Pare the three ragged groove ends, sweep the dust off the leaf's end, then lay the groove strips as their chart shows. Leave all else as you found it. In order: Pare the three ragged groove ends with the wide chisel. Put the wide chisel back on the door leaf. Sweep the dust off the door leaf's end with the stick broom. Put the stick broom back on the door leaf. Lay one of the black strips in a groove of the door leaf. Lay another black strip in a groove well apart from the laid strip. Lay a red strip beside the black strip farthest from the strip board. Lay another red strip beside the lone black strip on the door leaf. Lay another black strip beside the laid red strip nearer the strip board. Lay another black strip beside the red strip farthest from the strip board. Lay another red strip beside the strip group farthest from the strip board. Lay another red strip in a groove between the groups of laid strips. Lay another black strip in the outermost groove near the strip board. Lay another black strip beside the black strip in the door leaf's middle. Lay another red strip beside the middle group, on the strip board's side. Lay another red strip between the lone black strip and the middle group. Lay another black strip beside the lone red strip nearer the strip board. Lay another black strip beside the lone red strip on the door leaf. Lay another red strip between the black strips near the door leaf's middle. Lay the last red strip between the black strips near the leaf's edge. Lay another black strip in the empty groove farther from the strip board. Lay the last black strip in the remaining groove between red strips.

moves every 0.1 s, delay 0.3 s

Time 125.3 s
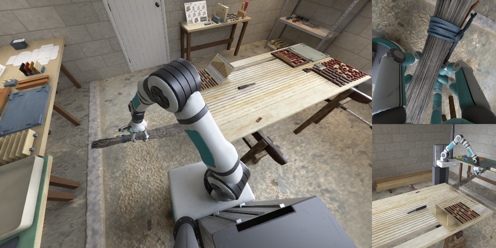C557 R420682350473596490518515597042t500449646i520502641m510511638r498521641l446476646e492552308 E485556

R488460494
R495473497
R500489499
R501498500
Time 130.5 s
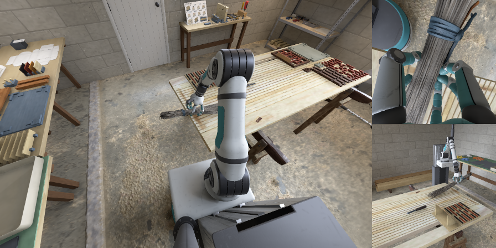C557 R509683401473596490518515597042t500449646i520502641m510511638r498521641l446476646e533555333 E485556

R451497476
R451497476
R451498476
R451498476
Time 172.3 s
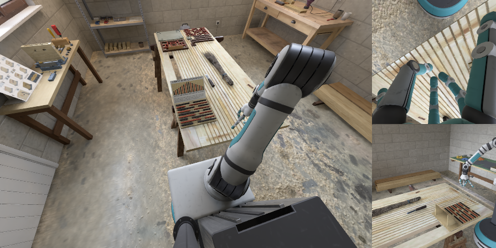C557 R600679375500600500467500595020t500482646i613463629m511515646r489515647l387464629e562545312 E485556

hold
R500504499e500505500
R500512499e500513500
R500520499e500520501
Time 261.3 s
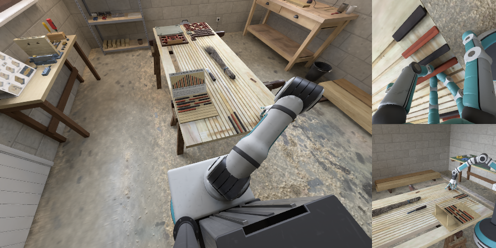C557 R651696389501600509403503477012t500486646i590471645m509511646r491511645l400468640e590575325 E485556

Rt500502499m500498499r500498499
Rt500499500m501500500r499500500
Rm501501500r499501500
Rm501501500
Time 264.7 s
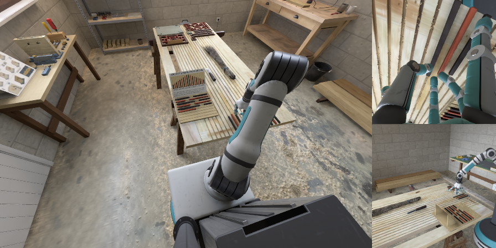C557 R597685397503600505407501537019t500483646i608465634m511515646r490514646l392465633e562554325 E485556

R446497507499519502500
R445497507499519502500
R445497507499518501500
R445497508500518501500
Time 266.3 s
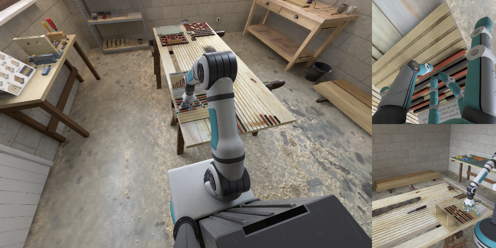C557 R505686411501600500474500597019t500483646i608465634m511515646r490514646l390464632e522558334 E485556

hold
hold
hold
R503500500
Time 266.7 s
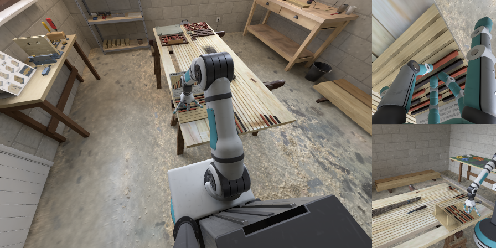C557 R502686412500600500476500597019t500483646i608465634m511515646r490514646l390464632e521559335 E485556

hold
hold
hold
R501503498
R502508498
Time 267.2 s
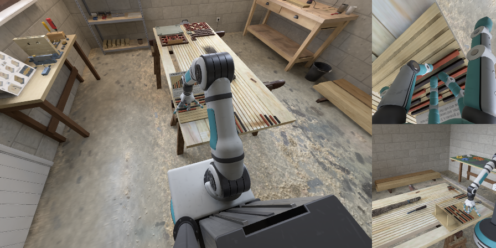C557 R503687412500600500476500597019t500483646i608465634m511515646r490514646l390464632e521559335 E485556

R502512498
R502513499
R502510499
R501505499
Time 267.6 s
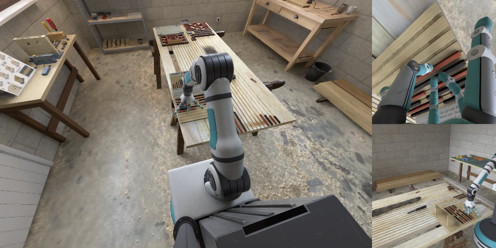C557 R503688412500600500476500597019t500483646i608465634m511515646r490514646l390464632e521560336 E485556

R501502499m500501501r499501501
hold
hold
Rt500503500i505498495m499500501r501499501l497499497
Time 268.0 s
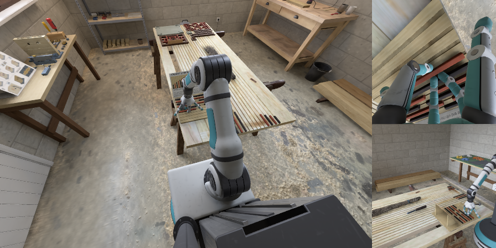C557 R503693411500600500476500597018t500483646i608465634m511514646r490513646l390464632e521562337 E485556

Rt500504500m497498501r502498501
R501501499t500504501m497498501r500501501
Rt500501500m499500500r501500500
Rt500504497i503499497m498498497r503497497l498499498
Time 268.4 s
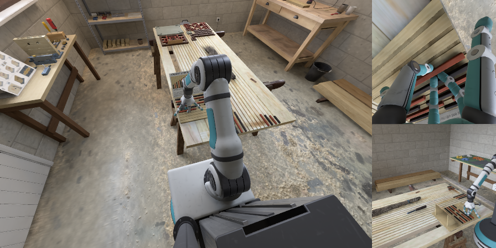C557 R503693412500600500476500597016t500484646i608465633m510512646r490512646l390464632e521562337 E485556

Rt500507495i500501500m496495496r505494496l501500501
Rt500509494i497502503m495494495r505493495l505501504
Rt500508495i495502504m496494496r504494496l507502505
Ri495501503r503493497l507502505
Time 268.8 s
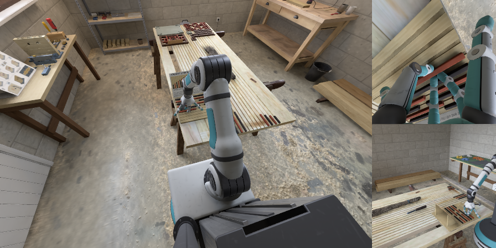C557 R503693412500600500476500597013t500486646i609464633m509512646r492512646l390464632e521562337 E485556

Ri496501503l506502504
Ri494502504l506502504
Rt500508496i494502504m498494497l506502504
Ri497501502l506502504
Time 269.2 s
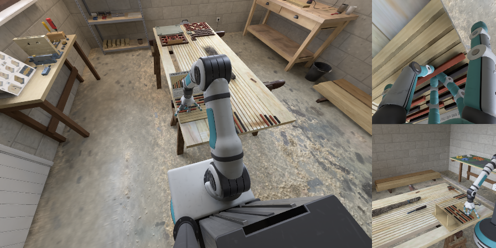C557 R503693411500600500476500597011t500486645i602467638m508511645r493511646l398466638e521562337 E485556

R501499499i497501501l506502503
R501497499
R501493499i497501501r502493496l503501501
R501488499i495502502m498493497l503501501
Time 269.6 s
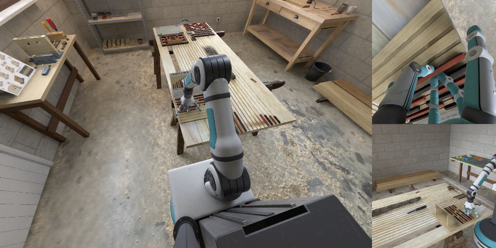C557 R503693411500600500476500597011t500486646i597468642m508511645r493511646l405469642e521562337 E485556

R506484498500498500500i495502503
R515482497500496500500
R527484495500494500500
R540488493501491500500
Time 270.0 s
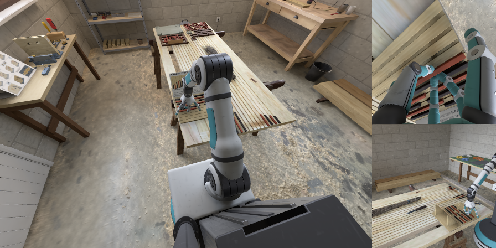C557 R503690411500600500475500597011t500486646i592470643m508511645r493511646l410470644e521561336 E485556

R549492492501488500500
R552494491500487499500
R552496491500486499500m499493497r501492497
R551498491501484499500
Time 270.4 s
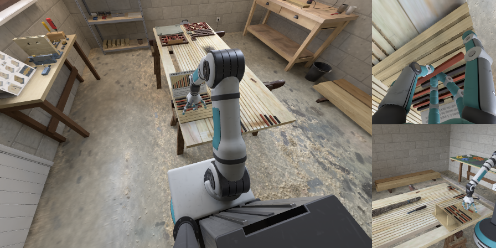C557 R514684409500600500467500594011t500486646i590471645m508511645r493511646l411471645e527555332 E485556

R551501490501482499500
R551502490501482498500
R550502491501482498500
R550502491501482499500
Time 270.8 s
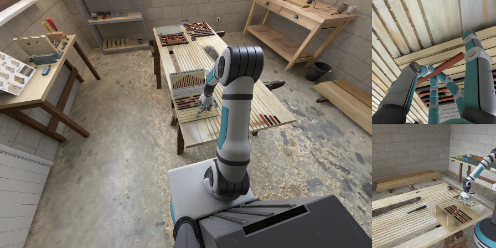C557 R539683405501600502444499583011t500486646i590471645m508511646r492511646l411471645e536552329 E485556

R551502491501482499500
R551502490501482498500
R550502490501482498500
R550502491501482498500
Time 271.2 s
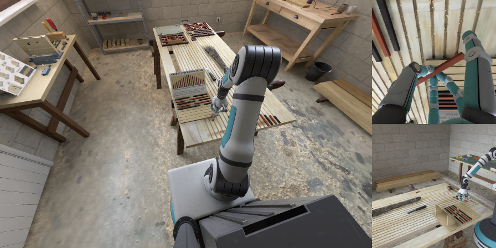C557 R561684401501600503423499564011t500486646i590471645m508511646r492511646l411471645e545551327 E485556

R550502491501482498500
R550501491501482499500m500493497r501492496
R550501491501482499500
R550502490501481498500
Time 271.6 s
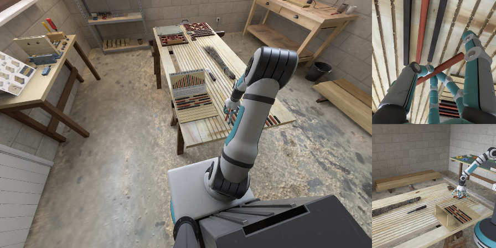C557 R583686397502600505409500541011t500486646i590471645m508511646r492511646l411471645e555552325 E485556

R550502490501481498500
R550502490501482498500
R550502491501482498500
R549502491501482498500
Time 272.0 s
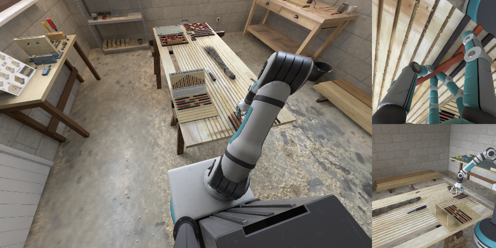C557 R605687393502600507401501514011t500486646i590471645m508510646r492510646l411471645e565554324 E485556

R544503491501484499500
R535506492500487499500
R523508495500491499500
R511507498
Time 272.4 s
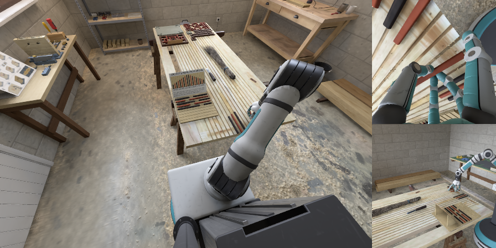C557 R627688389501600509401502487011t500486646i590471645m508510646r492510646l411471645e576559323 E485556

R503504499t500509495m501494497r500492496
R500501499501500499500
hold
hold
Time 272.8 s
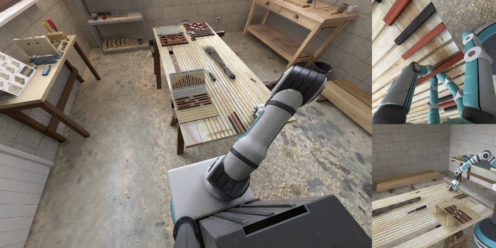C557 R635692388501600509403503476011t500486646i590471645m509510646r492510646l411471645e582565323 E485556

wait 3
R498498499
hold
R498498499
hold
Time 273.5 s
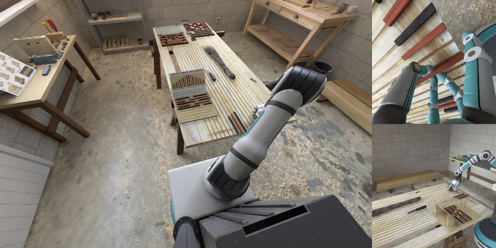C557 R635692388501600509403503476011t500486646i590471645m509510645r492510646l411471645e582565323 E485556

hold
R499501500
R499504500500499500500
R499505500m501494498r499492497
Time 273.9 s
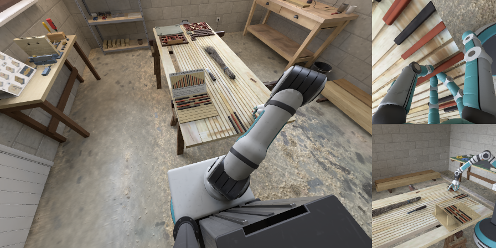C557 R635692388501600509403503476011t500486646i590471645m509510645r492510646l411471645e582564323 E485556

R499504500
R501502500
R503501500
R501501499498500499500
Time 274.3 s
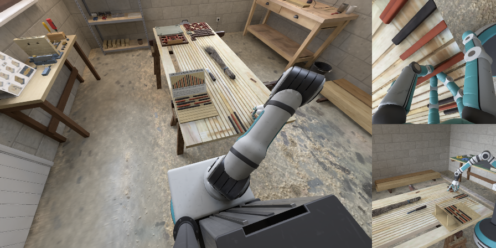C557 R635694388501600509403503476011t500486646i590471645m509510645r492510646l411471645e582565324 E485556

R498502499496500499500
R498502499496500499500
R501501499497500499500
R500500500498500499500
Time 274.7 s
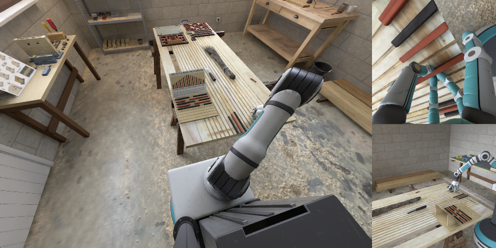C557 R635695388502600507403503475011t500486646i590471645m509511645r491510646l411471645e583567325 E485556

R499500499t500507496m501496498r500494497
Rt500502499m500498500r500498499
R499499499t500499500m500501500r499500500
R499499499m501501500r499501500
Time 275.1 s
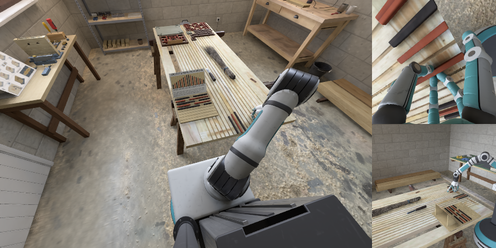C557 R635696389503600503403503475011t500486646i590471645m509511645r492510646l411471645e583568327 E485556

hold
Rt500499499m502501500r499501500
Rm502501500r498502500
Rm502502500
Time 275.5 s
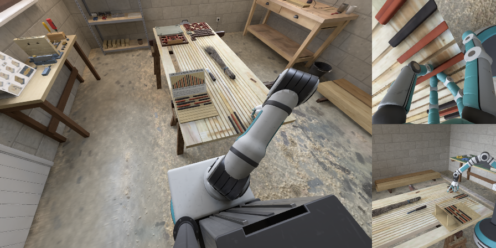C557 R635696388503600503403503475014t500484646i590471645m509512645r491511646l411471645e583568327 E485556

Rt500499500
R499498499
R499497499m500500501
R499497499i507498496r499501501l493498497
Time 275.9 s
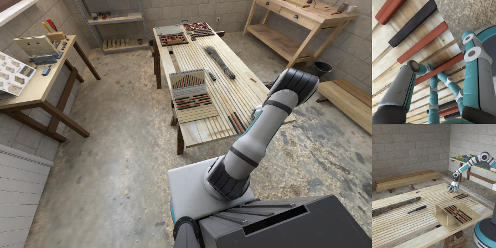C557 R635696388503600503403503475017t500483646i590471645m511513645r490513645l411471645e583568327 E485556

Rt500500501i513496492m499500501l485495492
Rt500499501i516495489m500501501r500501501l484495490
Ri513496491m500501500r500501500l486496490
Ri510497493m500501500l492498493
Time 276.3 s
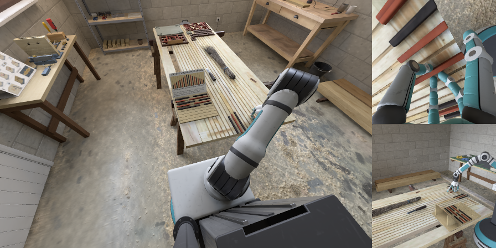C557 R635696388503600503403503475019t500482646i593470644m511513646r489514646l407469643e582568326 E485556

R499497499i506498495l492498493
R499495499i504498496l496499497
R499490499i502499498l496499496
R499486499i502499498
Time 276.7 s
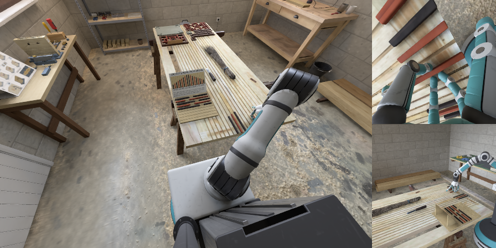C557 R635696388503600503403503475020t500482647i610465632m511514647r489514646l392465634e582568326 E485556

R495483501499503500500i504499496l498499498
R490483503500506500500i503499497
R481487508500511500500
R473492511500515501500
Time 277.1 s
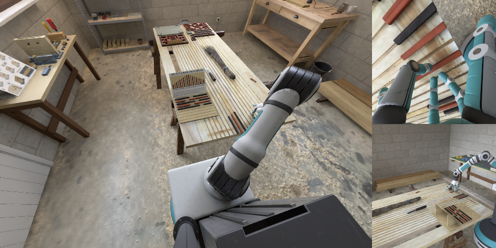C557 R635691388503600503403503476021t500482647i610464632m511515647r489515646l388464630e581566325 E485556

R469495513500517501500i503499497
R467496513500519501500
R467496514500519500500
R467496514500519500500
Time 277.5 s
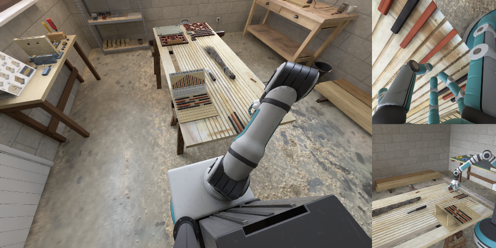C557 R626687393503600502400503494021t500481647i611464631m511515647r489515646l387463629e577563326 E485556

R467497514500519501500
R467497514500519501500
R467497514500519501500
R467496514500519501500
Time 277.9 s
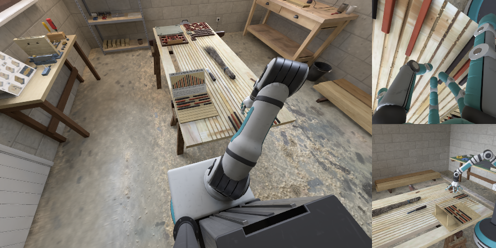C557 R612686399503600501403503523021t500481647i611464631m511515647r489515646l387463629e570561328 E485556

R468496514500519501500
R468496514500519501500
R467497513500519501500
R467497513500519501500
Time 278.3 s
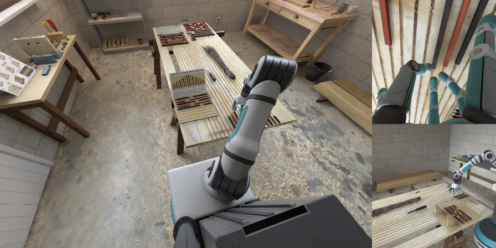C557 R597685406502600500413502550021t500481647i611464631m511515647r489515646l387463629e564560331 E485556

R467497514501519501500
R467497514501519501500
R467497514500519501500
R466498515500518501500
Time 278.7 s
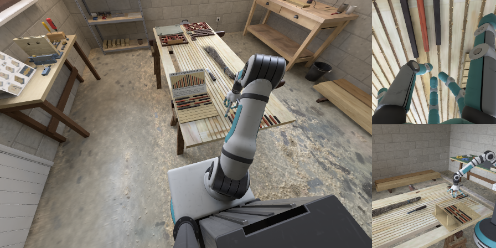C557 R583684412501600500431501573021t500481647i611464631m511515647r489515646l387463629e558560334 E485556

R461501517500516500500
R457503519500515500500
R455506519500513501500
R456507519500512501500
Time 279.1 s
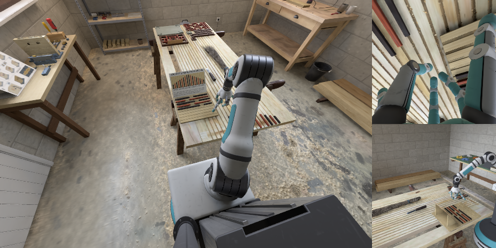C557 R570683418500600500452500588021t500481647i611464631m511515647r489515646l387463629e551562337 E485556

R466505515501509501500
R479502509501505500500
R491500503
hold
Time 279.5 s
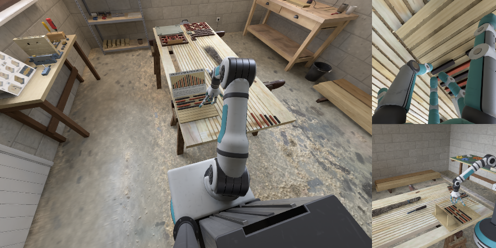C557 R549686428500600499472501596021t500481647i611464631m511515647r489515646l387463629e543567342 E485556

R501499499500500501500
hold
hold
hold
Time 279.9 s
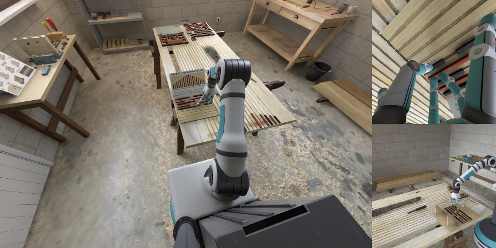C557 R546686430500600500475500597021t500481647i611464631m511515647r489515646l387463629e540569344 E485556

hold
hold
R501500499
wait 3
R501503499
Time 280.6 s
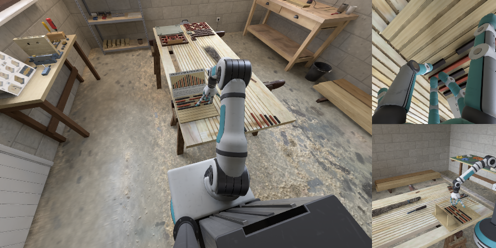C557 R546687430500600500475500597021t500481647i611464631m511515647r489515646l387463629e541569344 E485556

R501508499
R501512499
R500513499
R500509499
R500505499
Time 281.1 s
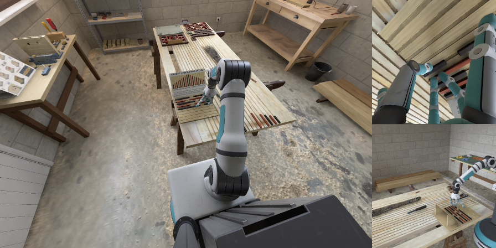C557 R546689429500600500475500597021t500481647i611464631m511515647r489515646l387463629e541570345 E485556

Rr500501501
hold
Rt500502500i502499498m499501501r500501501
Rt500505500m498498501r502498501
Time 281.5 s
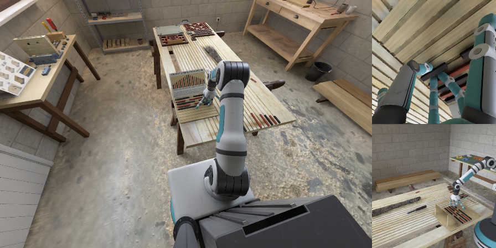C557 R546693430500600500475500597019t500481647i611464631m510513646r489513646l387463629e541572346 E485556

Rt500505500m497498501
R500501499t500505500i501500499m498499501r501500501
Rt500503498i499500500m498498498r502499498l501500501
Rt500506496i497501503m497495496r504496496l504501503
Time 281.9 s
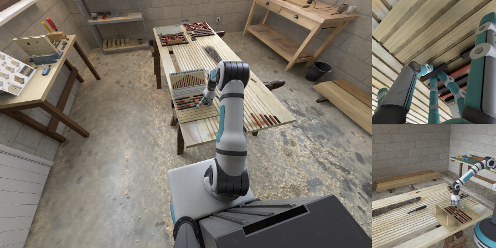C557 R546693430500600500475500597015t500484647i612463630m510512647r490512646l387463629e541572346 E485556

Rt500509494i495502505m495493494r505493495l506502505
Rt500508495i494502505l506502505
Rt500509495i494502505m496493496l506502505
Ri494502504m497493497r503494497l506502505
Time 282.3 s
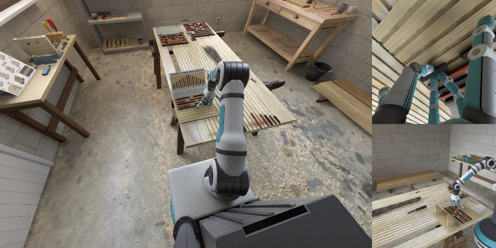C557 R546693430500600500475500597013t500486647i609464632m508512646r492512646l389464630e541572346 E485556

Ri496501503m498493497l506502504
Ri496501502l506502504
R500498499i496501503r502493497l506502504
R500496499l507502504
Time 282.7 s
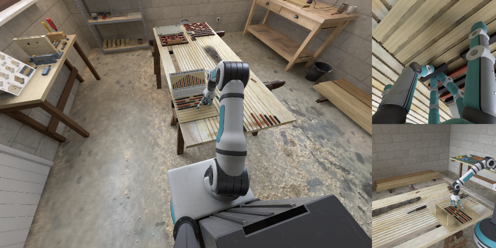C557 R546693430500600500475500597011t500487646i601467639m507511646r492511645l397466637e541572346 E485556

R500490499i497501502l506502504
R501485497500499500500i501500499l505502503
R501483490500496500500
R500483482501493500500i499500500
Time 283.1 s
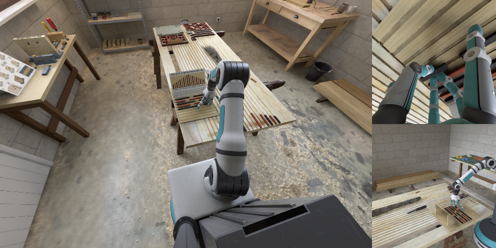C557 R546693429500600500475500597011t500486646i599468641m507511646r492511646l404469642e541572346 E485556

R499486471501488499500
R500490461500484499500i496501502m499492496
R500493457500482499500i496502502
R500494458501482499500
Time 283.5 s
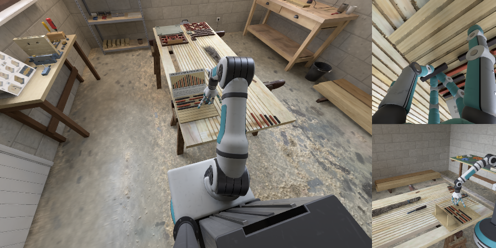C557 R546685424500600501468499595011t500486646i597468641m507511646r492511646l408470644e541565341 E485556

R499497462501481499500i496502502r501493496
R500499466500481499500i496501502
R500501470500482499500
R500502472500482499500
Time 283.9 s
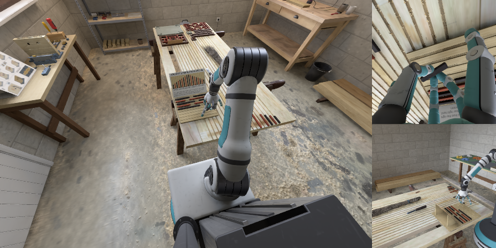C557 R546683406501600502443499582011t500486646i593470643m508511646r492511646l408470644e540553330 E485556

R500502473500481499500
R500502473500482499500
R500502473501482499500
R500502473501482499500
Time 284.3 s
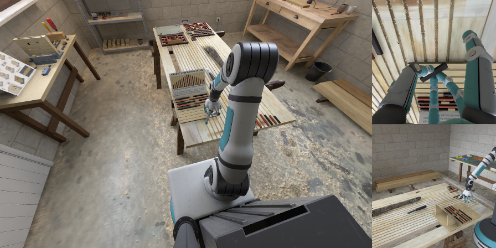C557 R545684395502600503425499566011t500486646i590471645m508510645r492511645l408470644e540547323 E485556

R500502472500482499500r500493497
R500502473500481499500
R501502473501481499500
R501503473501482499500
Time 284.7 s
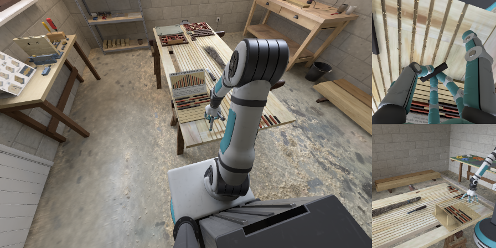C557 R545685382503600505408500539011t500486646i590471645m508510645r492511645l408470644e539543317 E485556

R500503473500482499500
R500502473500482499500
R500502473501482499500m500492497
R501503474501482500500
